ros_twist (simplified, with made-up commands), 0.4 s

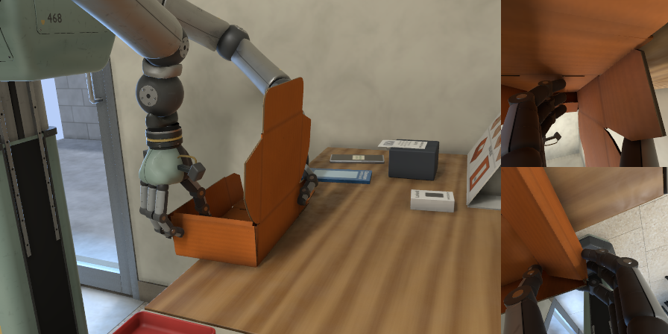R 374 -108 814, 0 0 -100, -36 -93 0, 69, tips 0 -76 143, 23 5 141, 0 10 147, -23 -9 131. L 513 108 800, 20 -81 -55, 98 16 12, 50, tips 0 32 145, 23 -36 146, 0 -36 146, -23 -36 146. Base. Camera 793 -760 1135, -36 89 -28, 93 37 -5

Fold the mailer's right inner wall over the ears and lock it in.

right_twist: {linear: {x: 0.007, y: 0.001, z: -0.043}, angular: {x: 0.00, y: 0.00, z: 0.00}}
right_gripper: {position: 0.075}
right_thumb: {thumb_x: 0.000, thumb_y: -0.017, thumb_z: -0.010}
right_index: {index_x: 0.000, index_y: -0.013, index_z: 0.004}
right_middle: {middle_x: 0.000, middle_y: -0.005, middle_z: -0.004}
right_ring: {ring_x: 0.000, ring_y: 0.000, ring_z: 0.000}
left_twist: {linear: {x: 0.000, y: 0.000, z: 0.000}, angular: {x: 0.00, y: 0.00, z: 0.00}}
left_gripper: {position: 0.045}
left_thumb: {thumb_x: 0.000, thumb_y: 0.000, thumb_z: 0.000}
left_index: {index_x: 0.000, index_y: 0.000, index_z: 0.000}
left_middle: {middle_x: 0.000, middle_y: 0.000, middle_z: 0.000}
left_ring: {ring_x: 0.000, ring_y: 0.000, ring_z: 0.000}
cmd_vel: {linear: {x: 0.000, y: 0.000}, angular: {z: 0.000}}
